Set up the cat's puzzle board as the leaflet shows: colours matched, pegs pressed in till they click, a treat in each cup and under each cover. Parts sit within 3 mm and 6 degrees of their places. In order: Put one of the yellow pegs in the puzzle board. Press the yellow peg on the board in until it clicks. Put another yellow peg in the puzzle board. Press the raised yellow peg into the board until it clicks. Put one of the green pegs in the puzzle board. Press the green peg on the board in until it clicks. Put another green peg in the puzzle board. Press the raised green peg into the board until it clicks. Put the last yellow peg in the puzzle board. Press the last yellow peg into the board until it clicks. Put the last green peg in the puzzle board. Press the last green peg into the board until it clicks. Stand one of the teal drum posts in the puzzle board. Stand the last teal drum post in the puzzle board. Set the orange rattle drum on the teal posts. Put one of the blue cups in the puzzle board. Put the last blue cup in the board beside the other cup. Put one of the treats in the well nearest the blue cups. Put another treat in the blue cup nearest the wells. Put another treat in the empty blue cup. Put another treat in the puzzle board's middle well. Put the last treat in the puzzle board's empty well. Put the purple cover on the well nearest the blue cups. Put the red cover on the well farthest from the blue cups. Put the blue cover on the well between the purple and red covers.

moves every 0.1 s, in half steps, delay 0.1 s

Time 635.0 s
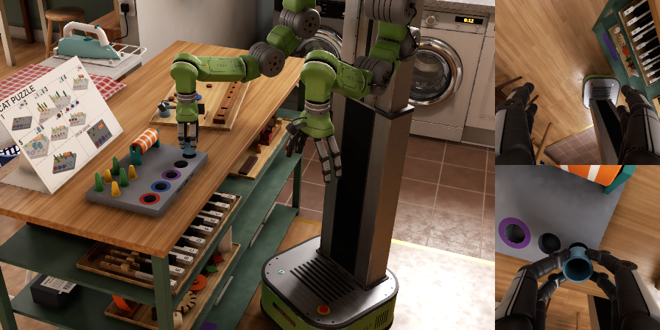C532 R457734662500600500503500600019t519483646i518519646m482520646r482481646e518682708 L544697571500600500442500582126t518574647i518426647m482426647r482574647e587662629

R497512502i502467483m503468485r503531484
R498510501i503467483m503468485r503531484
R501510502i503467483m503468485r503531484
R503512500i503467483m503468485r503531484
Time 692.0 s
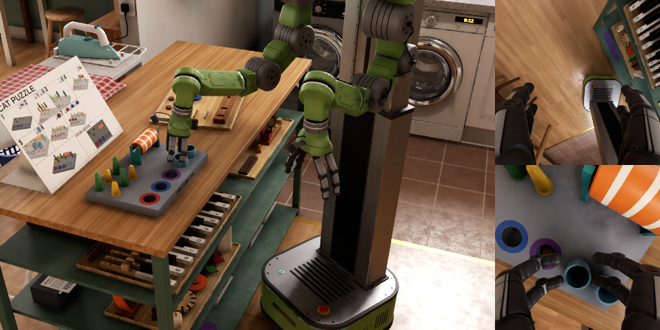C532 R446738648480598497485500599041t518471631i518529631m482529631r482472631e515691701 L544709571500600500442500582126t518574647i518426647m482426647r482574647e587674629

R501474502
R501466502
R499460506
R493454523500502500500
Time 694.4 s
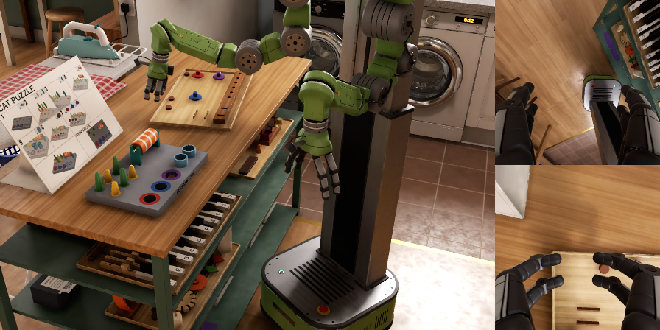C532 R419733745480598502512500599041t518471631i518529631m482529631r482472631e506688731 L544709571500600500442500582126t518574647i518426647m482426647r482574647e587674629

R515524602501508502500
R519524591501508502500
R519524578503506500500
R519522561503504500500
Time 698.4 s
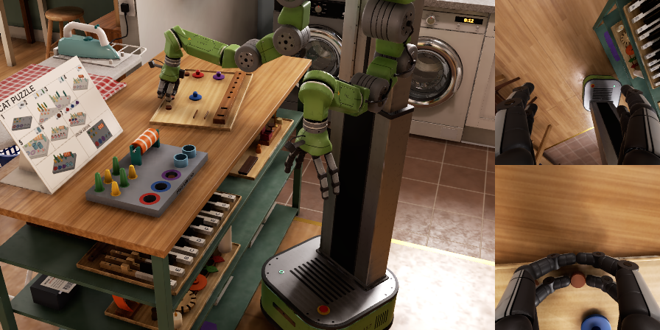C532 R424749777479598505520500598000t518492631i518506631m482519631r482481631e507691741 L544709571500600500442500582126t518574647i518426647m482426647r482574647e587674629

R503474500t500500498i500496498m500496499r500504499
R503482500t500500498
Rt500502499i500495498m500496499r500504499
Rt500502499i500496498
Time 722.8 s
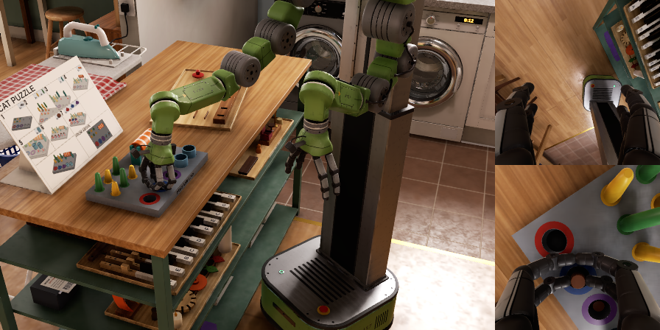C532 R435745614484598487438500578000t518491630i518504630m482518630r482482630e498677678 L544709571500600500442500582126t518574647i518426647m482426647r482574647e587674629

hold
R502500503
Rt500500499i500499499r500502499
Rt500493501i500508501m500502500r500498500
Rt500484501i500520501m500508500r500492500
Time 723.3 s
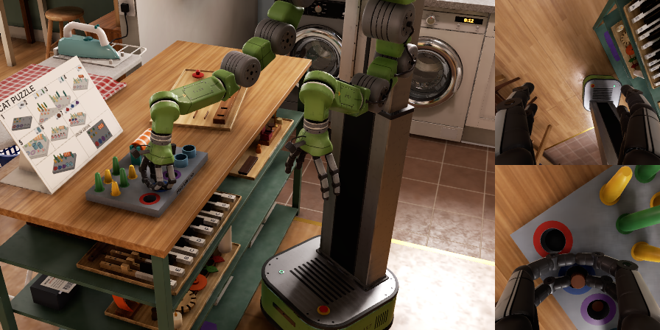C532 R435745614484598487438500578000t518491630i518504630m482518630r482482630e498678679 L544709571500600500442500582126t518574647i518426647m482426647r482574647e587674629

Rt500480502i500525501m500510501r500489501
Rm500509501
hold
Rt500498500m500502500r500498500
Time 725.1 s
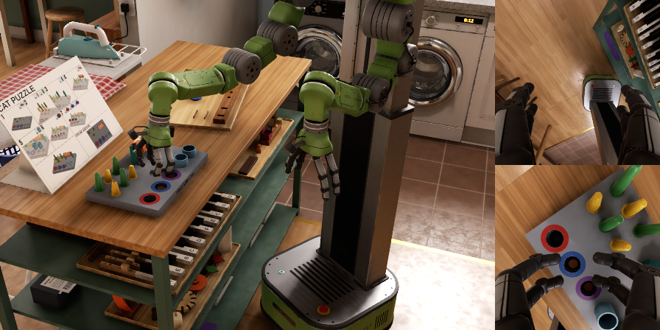C532 R433729620483598488441500581042t518471631i518529631m482529631r482471631e498676683 L544709571500600500442500582126t518574647i518426647m482426647r482574647e587674629

R471462607502522499500
R473472611502522499500
R479482614503524498500
R481486615503524498500e507504550 Le499502498
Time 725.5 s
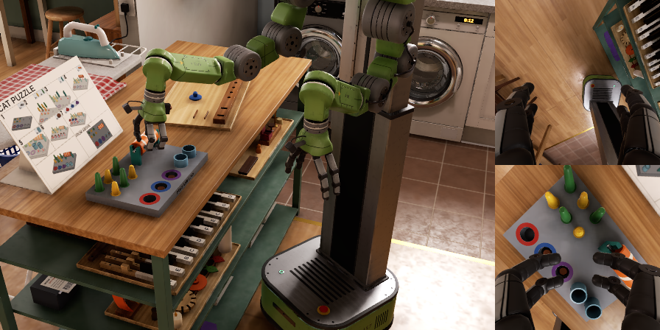C532 R428721639482598490452500588042t518471631i518529631m482529631r482471631e499678692 L544709571500600500442500582126t518574647i518426647m482426647r482574647e587674629

R484492615503524500500
R487496618501526502500
R493502616503528500500
R494502618503528500500
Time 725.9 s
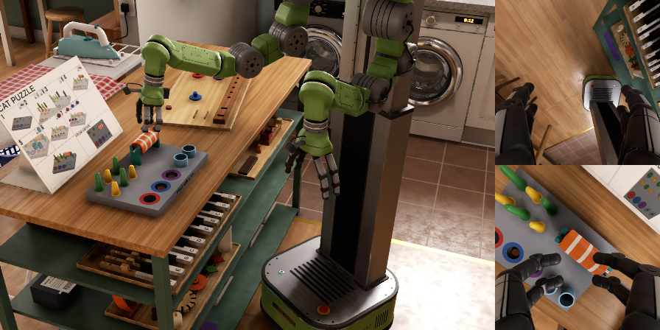C532 R424720663480598493468500595042t518471631i518529631m482529631r482471631e502680703 L544709571500600500442500582126t518574647i518426647m482426647r482574647e587674629

R497506618501528502500
R499510618501528502500
R503512616501528502500
R505514616502528503500
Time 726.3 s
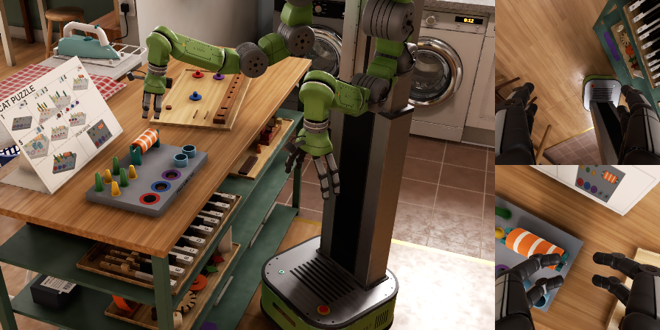C532 R423721687478598498488500599042t518471631i518529631m482529631r482471631e506684713 L544709571500600500442500582126t518574647i518426647m482426647r482574647e587674629

R507518615502530503500
R506520614502532503500
R506524614501530504500
R506526611502530506500
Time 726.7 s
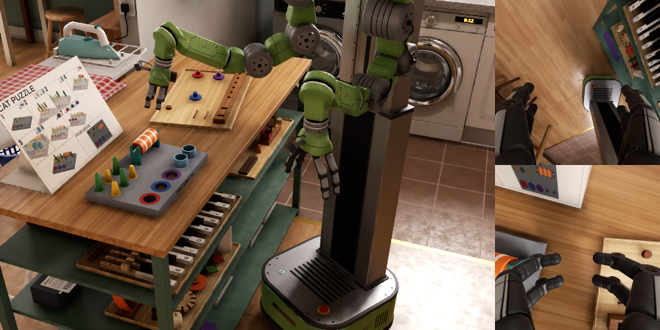C532 R424724712476597503510499600042t518471631i518529631m482529631r482471631e512688720 L544709571500600500442500582126t518574647i518426647m482426647r482574647e587674629

R506528611502530506500
R503532610502530506500
R501536610503530508500
R497536602505530506500
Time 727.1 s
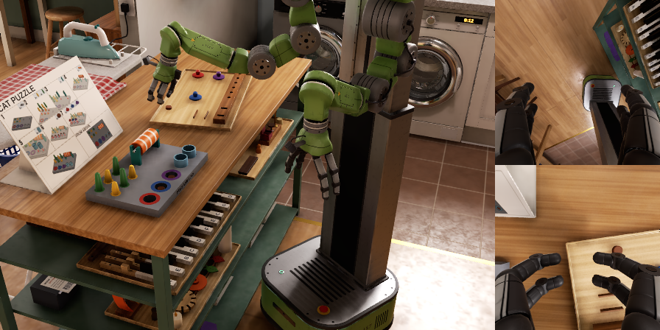C532 R425730735473596509531500595042t518471631i518529631m482529631r482471631e516691726 L544709571500600500442500582126t518574647i518426647m482426647r482574647e587674629

R496536591505526506500
R496536574502520506500
R497534555502514506500
R497530540502510503500
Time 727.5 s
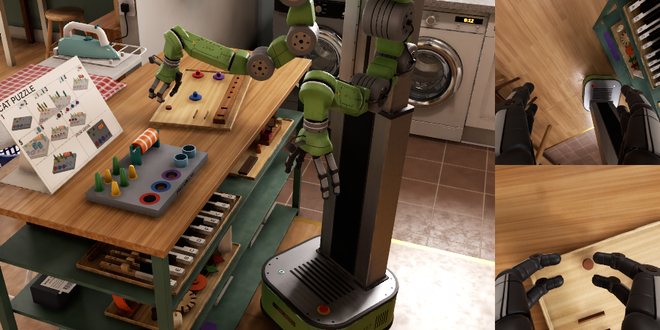C532 R424738755472595515548500588042t518471631i518529631m482529631r482471631e516694730 L544709571500600500442500582126t518574647i518426647m482426647r482574647e587674629

R499522521
R502514509501502502500
hold
R503500500501500502500
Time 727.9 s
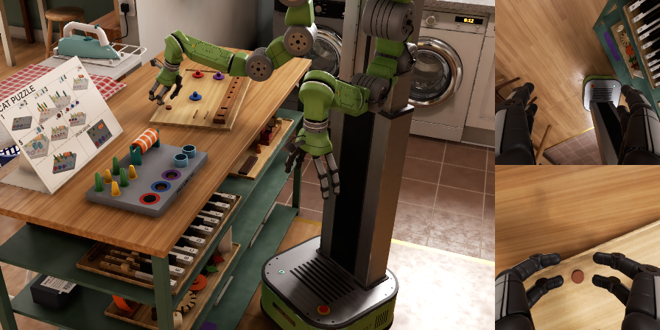C532 R423744760471594517552500585042t518471631i518529631m482529631r482471631e515695731 L544709571500600500442500582126t518574647i518426647m482426647r482574647e587674629

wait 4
R502498499
hold
hold
hold
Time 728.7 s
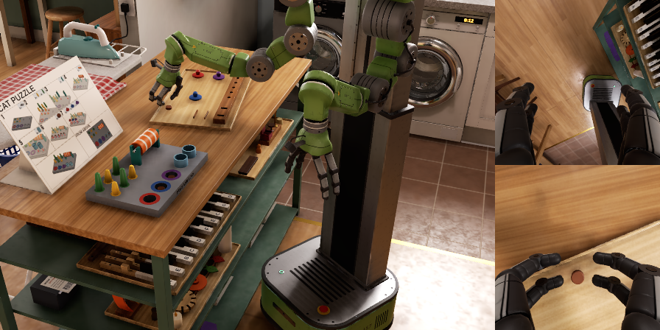C532 R423744760471594518552500585042t518471631i518529631m482529631r482471631e516696731 L544709571500600500442500582126t518574647i518426647m482426647r482574647e587674629

R506506498t500505500i500495500m500495500r500505500
R508516494
R506522495t500505500i500495500m500495500r500505500
R503524498t500503500i500495500m500495500r500505500
R503520500i500495500m500495500r500505500
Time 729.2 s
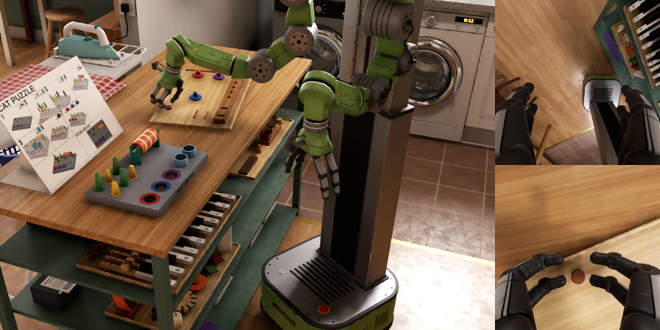C532 R424747759471594518552500585033t518475631i518524631m482524631r482476631e517697730 L544709571500600500442500582126t518574647i518426647m482426647r482574647e587674629

R503514500t500502500i500495500m500495500r500505500
Rt500503500i500495500m500495500r500505500
R503502500t500504500i500495500m500495500r500505500
Rt500504500i500495500m500499500r500501500
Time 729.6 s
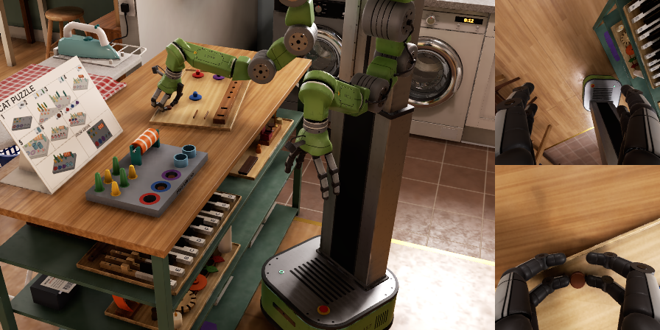C532 R424750759471594518552500585025t518478631i518519631m482519631r482481631e517697730 L544709571500600500442500582126t518574647i518426647m482426647r482574647e587674629

Rt500504500i500495500
Rt500504500i500495500m500501500
Rt500504500i500495500
Rt500504500i500495500
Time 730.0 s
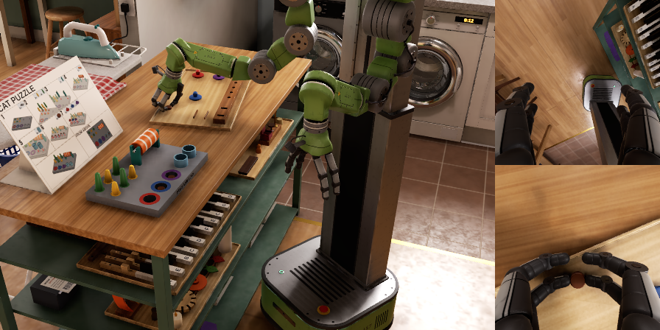C532 R424750759471594518552500585014t518483631i518513631m482519631r482481631e517697730 L544709571500600500442500582126t518574647i518426647m482426647r482574647e587674629

Rt500504500i500495500
Rt500504500i500495500
Rt500504500i500495500
Rt500504500
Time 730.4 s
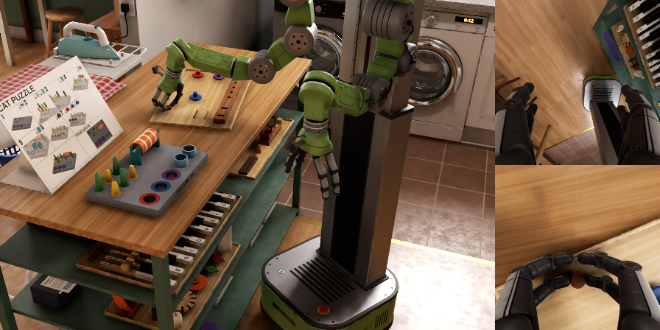C532 R424750759471594518552500585004t518488631i518508631m482519631r482482631e517697730 L544709571500600500442500582126t518574647i518426647m482426647r482574647e587674629

Rt500503500
R501496502t500504500
R501492502t500504499
R501484502t500504499
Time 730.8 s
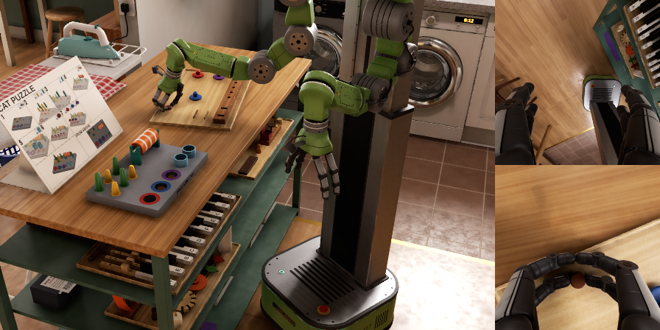C532 R424750759471594518552500585000t518491631i518505631m482519631r482481631e517697730 L544709571500600500442500582126t518574647i518426647m482426647r482574647e587674629

R503476500t500500498i500496498m500497499r500503499
R502472499t500500498i500495497m500496498r500504498
R502472499t500501498i500494497m500495498
R500482500
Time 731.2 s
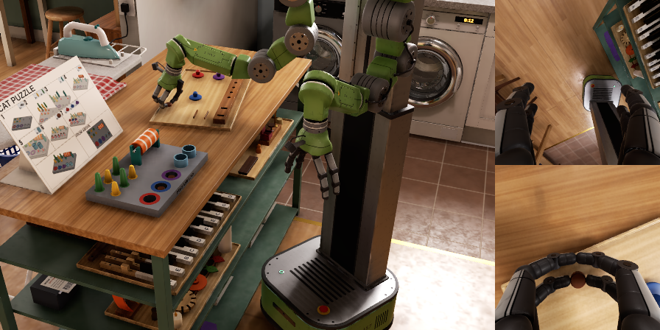C532 R424746760471594518552500585000t518492631i518505631m482519631r482482631e517696730 L544709571500600500442500582126t518574647i518426647m482426647r482574647e587674629

Ri500496498
R501498502
hold
hold
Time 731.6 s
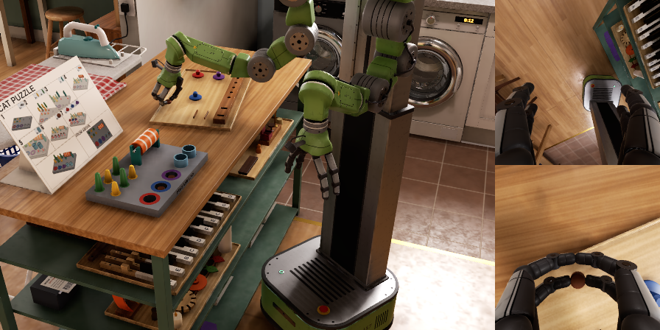C532 R424744760471594518552500585000t518491631i518504631m482518630r482482630e517696730 L544709571500600500442500582126t518574647i518426647m482426647r482574647e587674629

hold
Rt500502499i500497498
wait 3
Rt500501499
hold
hold
Ri500498498
hold
hold
R502482499
R501466494
R498454487500498500500
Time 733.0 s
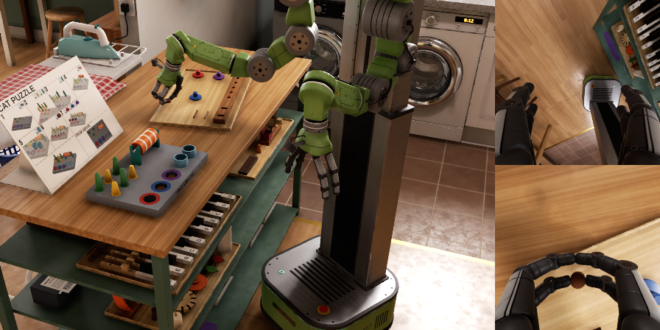C532 R424741759471594518552500585000t518491631i518504630m482518630r482482630e516695730 L544709571500600500442500582126t518574647i518426647m482426647r482574647e587674629

R496452478500494500500
R495460476
R496474478499496498500t500501499
R499486488
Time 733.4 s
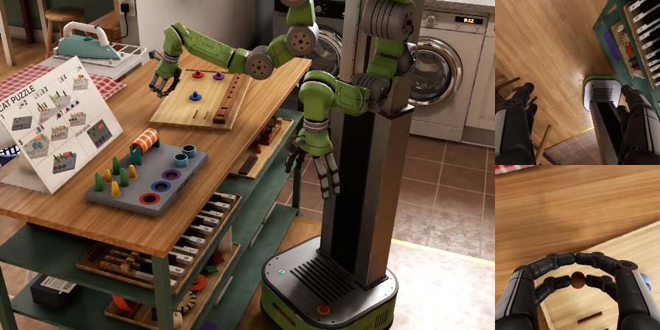C532 R423733755470594517550500587000t518491631i518504630m482518630r482482630e515693730 L544709571500600500442500582126t518574647i518426647m482426647r482574647e587674629

R500494497
hold
hold
hold
R501478494500498500500
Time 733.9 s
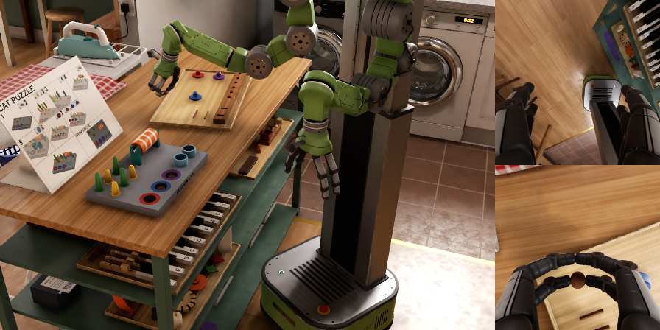C532 R423732754471594516549500587000t518491630i518504630m482518630r482482630e514693730 L544709571500600500442500582126t518574647i518426647m482426647r482574647e587674629

R494458485500494500500
R483448465500488500500
R473450445500484500500
R464454422500478500500
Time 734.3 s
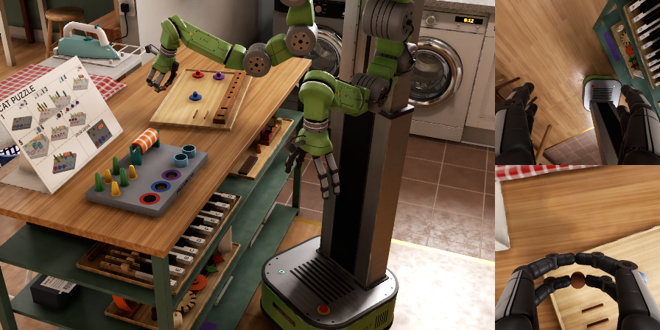C532 R421726750470594515545500589000t518491630i518504630m482518630r482482630e512690729 L544709571500600500442500582126t518574647i518426647m482426647r482574647e587674629

R461464406500472500500
R461474396500470500500
R466482393500470500500
R471488392498470501500
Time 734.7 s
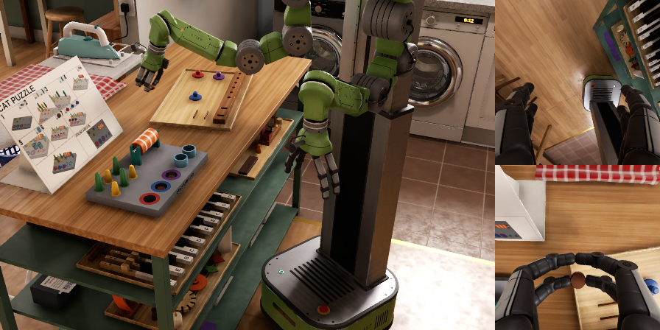C532 R412718732468594510528499596000t518491630i518504630m482518630r482482630e505686725 L544709571500600500442500582126t518574647i518426647m482426647r482574647e587674629

R475492391498470501500
R479494390498470501500
R485498388498470501500
R490500387498472501500
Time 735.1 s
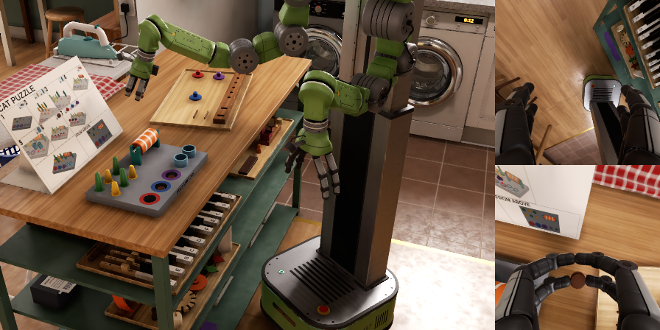C532 R406717708467594503506499600000t518491630i518504630m482518630r482482630e499683718 L544709571500600500442500582126t518574647i518426647m482426647r482574647e587674629

R493502388498472501500
R497502387498472501500
R503504388498472501500
R507506387498472501500
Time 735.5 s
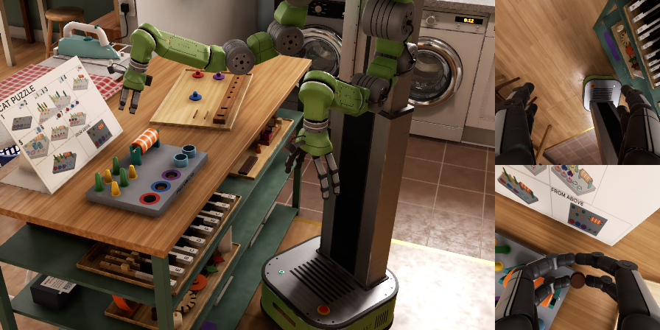C532 R404717684467594496486499599000t518491630i518504630m482518630r482482630e495680709 L544709571500600500442500582126t518574647i518426647m482426647r482574647e587674629

R510508387498472501500t500502499
R515510388498474501500
R519510390498474501500
R525512391497474500500
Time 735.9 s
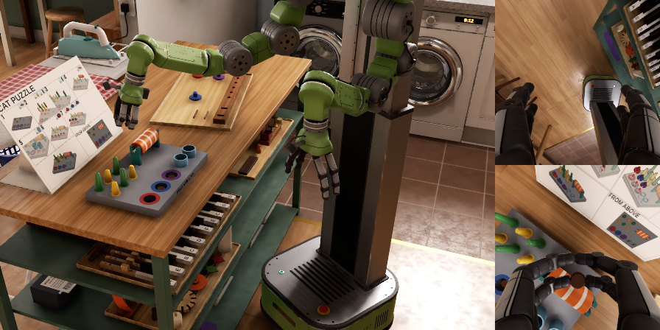C532 R405719660468594490467499594000t518491630i518504630m482518630r482482630e492678700 L544709571500600500442500582126t518574647i518426647m482426647r482574647e587674629

R529514393497474500500
R533516395498476501500
R536518395497476502500
R540520397498476501500t500501499
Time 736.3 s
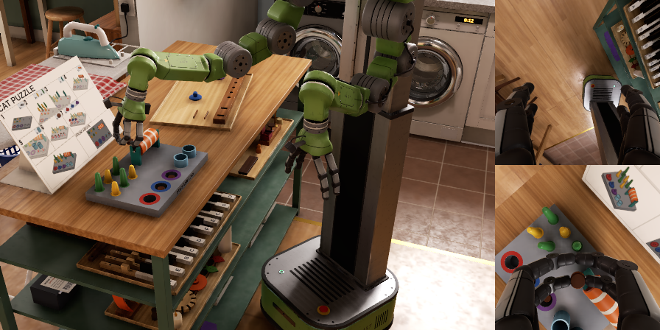C532 R411722636471594484450499587000t518491630i518504630m482518630r482482630e492675690 L544709571500600500442500582126t518574647i518426647m482426647r482574647e587674629

R544524399498476501500
R549530403497476500500
R551534409497476500500
R548538421498480501500
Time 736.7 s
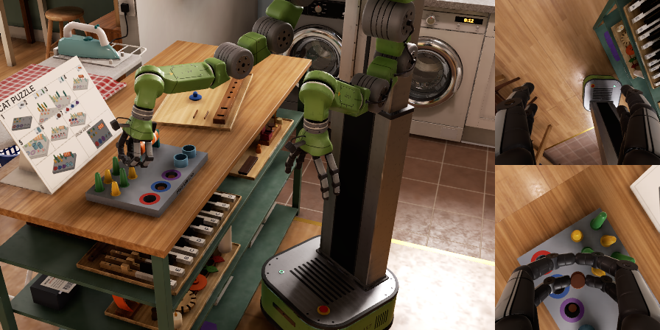C532 R420728614474594479435499576000t518491630i518504630m482518630r482482630e493671680 L544709571500600500442500582126t518574647i518426647m482426647r482574647e587674629

R542540436498484501500
R530542457497488500500
R521538474497492500500
R512532489
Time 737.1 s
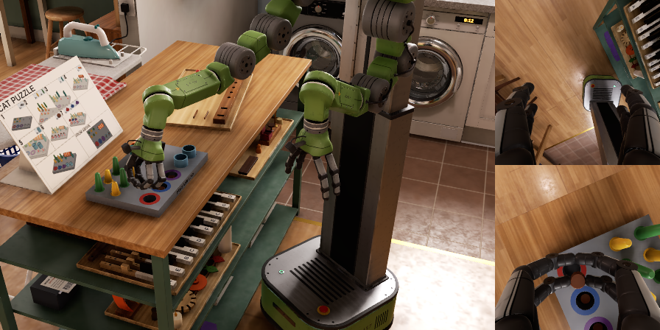C532 R428736599477594476426499568000t518491630i518504630m482518630r482482630e494668672 L544709571500600500442500582126t518574647i518426647m482426647r482574647e587674629

R504522499
R500510503498500501500
R501502504
hold
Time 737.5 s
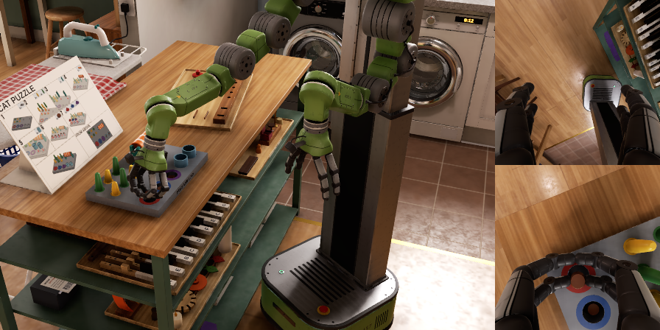C532 R429742597478594475425500566000t518491630i518504630m482518630r482482630e494668670 L544709571500600500442500582126t518574647i518426647m482426647r482574647e587674629

hold
hold
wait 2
R499496506
hold
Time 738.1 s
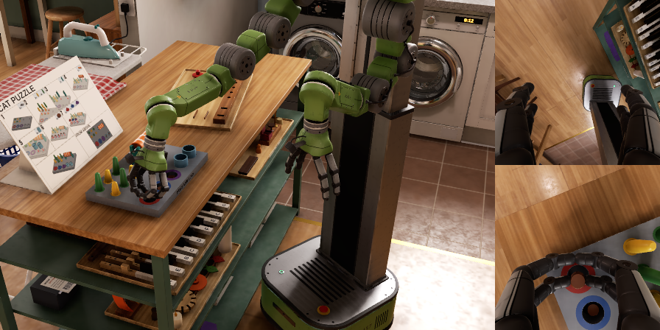C532 R429742597477594475425500566000t518491630i518504630m482518630r482482630e494668670 L544709571500600500442500582126t518574647i518426647m482426647r482574647e587674629

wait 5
R502498503
hold
hold
hold
hold
R502504503
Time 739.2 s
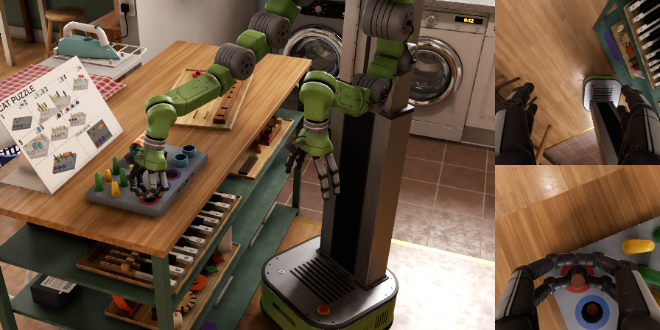C532 R429742597477594475425500566000t518491630i518504630m482518630r482482630e494668671 L544709571500600500442500582126t518574647i518426647m482426647r482574647e587674629

R504510502
R504512502
R502508503
R502506503
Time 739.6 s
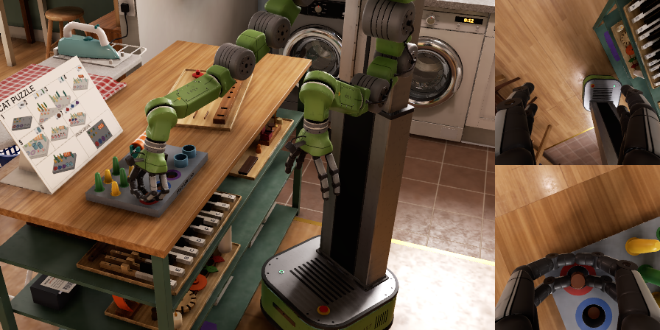C532 R429744597477594475425500566000t518491630i518504630m482518630r482482630e494668670 L544709571500600500442500582126t518574647i518426647m482426647r482574647e587674629

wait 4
Rt500501500i500499499m500498499
Rt500493501i500508501m500502500r500498500
Rt500485501i500520501m500507500r500493500
Rt500482501i500523500m500508500r500491500
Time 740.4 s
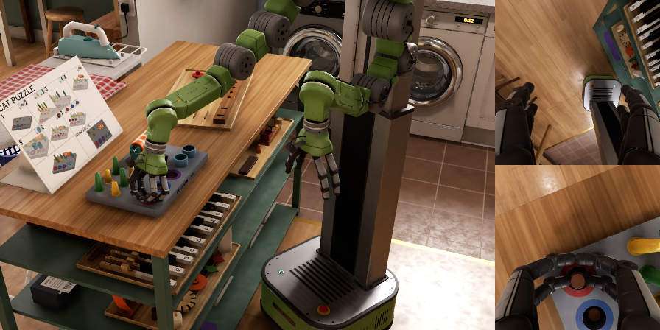C532 R429744597477594475425500566000t518490630i518505630m482519631r482482630e493668670 L544709571500600500442500582126t518574647i518426647m482426647r482574647e587674629

Rt500487501i500517500m500507500r500492500
hold
Rt500499500
Rt500501499
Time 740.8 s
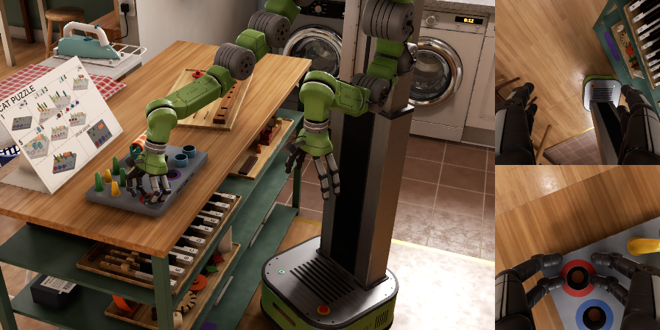C532 R429744597477594475425500566038t518472632i518526630m482526631r482473630e493668670 L544709571500600500442500582126t518574647i518426647m482426647r482574647e587674629

hold
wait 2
R502494503
R502488503
R502480503
